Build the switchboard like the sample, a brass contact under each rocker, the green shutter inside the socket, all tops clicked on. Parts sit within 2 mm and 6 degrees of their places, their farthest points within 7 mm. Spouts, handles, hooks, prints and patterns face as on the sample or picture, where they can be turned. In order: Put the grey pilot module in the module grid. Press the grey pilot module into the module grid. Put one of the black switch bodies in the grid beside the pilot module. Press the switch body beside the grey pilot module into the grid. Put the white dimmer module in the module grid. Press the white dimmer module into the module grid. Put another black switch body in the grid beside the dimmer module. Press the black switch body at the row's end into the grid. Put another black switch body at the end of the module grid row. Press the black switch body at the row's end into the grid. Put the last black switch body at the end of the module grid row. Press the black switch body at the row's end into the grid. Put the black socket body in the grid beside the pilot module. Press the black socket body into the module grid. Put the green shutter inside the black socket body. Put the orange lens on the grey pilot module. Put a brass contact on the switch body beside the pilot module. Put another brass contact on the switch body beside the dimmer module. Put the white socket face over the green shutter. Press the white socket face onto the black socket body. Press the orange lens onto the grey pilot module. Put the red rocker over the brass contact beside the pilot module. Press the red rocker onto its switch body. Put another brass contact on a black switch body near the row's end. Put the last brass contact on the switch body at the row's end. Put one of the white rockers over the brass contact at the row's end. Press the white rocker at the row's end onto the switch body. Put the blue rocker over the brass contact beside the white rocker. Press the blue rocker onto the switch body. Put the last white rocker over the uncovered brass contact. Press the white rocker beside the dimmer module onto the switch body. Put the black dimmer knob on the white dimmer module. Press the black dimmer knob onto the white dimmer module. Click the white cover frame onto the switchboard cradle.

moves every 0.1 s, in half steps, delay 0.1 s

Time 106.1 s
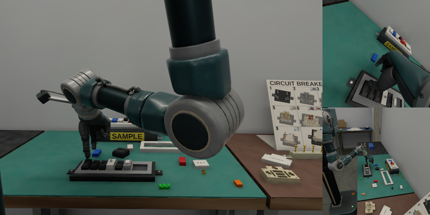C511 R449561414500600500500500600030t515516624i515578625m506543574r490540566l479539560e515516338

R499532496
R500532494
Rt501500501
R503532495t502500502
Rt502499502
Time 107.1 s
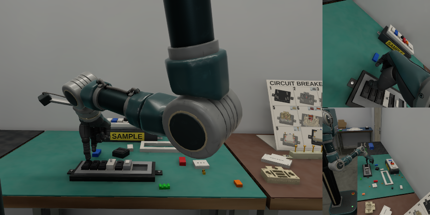C511 R449562414500600498500502600029t515516625i515578625m506543574r490540566l479539560e515516338

R507478508504508499500t500497500
R517484520502516499500t499499499i500501500
R529494535502524499500t498500499
R539500548500528500500
R546504554500530500500
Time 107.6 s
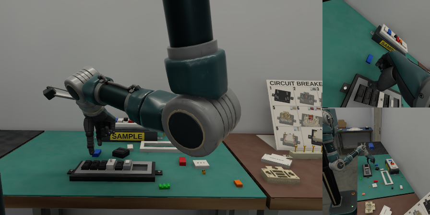C511 R454558420500600500513500599033t515514625i515580625m506543574r490540566l479539560e513516341

R547506558500532500500
R540508550502532499500
R532512538501530497500e482498523
R518512523501524497500e491496522
R511510513500516500500e497496518
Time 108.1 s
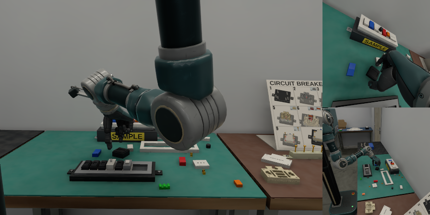C511 R465561433500600500540500591033t515514625i515580625m506543574r490540566l479539560e509515347

R506506504500508500500e501498510
hold
hold
hold
R497506497
R496514495
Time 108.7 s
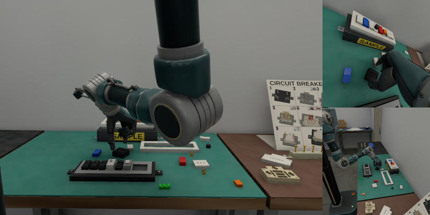C511 R466562434500600500545500589033t515514625i515580625m506543574r490540566l479539560e509515348

R496518495
R497520497
R497520499
R499518498
R499516498
